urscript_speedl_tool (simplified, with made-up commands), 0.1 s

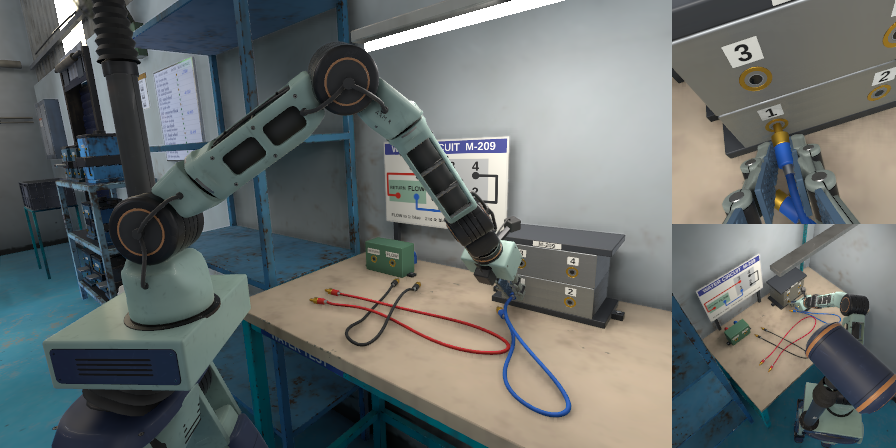R 382 367 822, 53 71 47, 67 0 -74, 15. Camera 426, -1 22 98, 100 6 0

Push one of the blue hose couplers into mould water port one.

speedl(in_tool([0.031, -0.001, 0.028, 0.00, 0.00, 0.00]), a=5)
rq_move(255)
